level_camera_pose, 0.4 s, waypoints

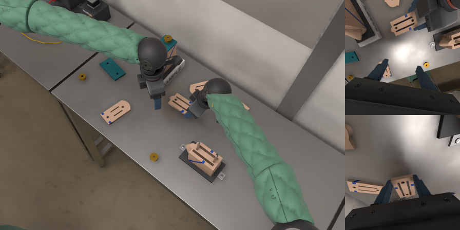R 89 980 574, -30 93 23, -62 0 -79, 55. L -47 846 548, 0 100 0, 29 0 -96, 75. Camera 1879, 1 87 49, 100 -2 0
R522745394470593523438500421055 L488712387500600500529500404075

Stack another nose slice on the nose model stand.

R530716366473594522438500422045
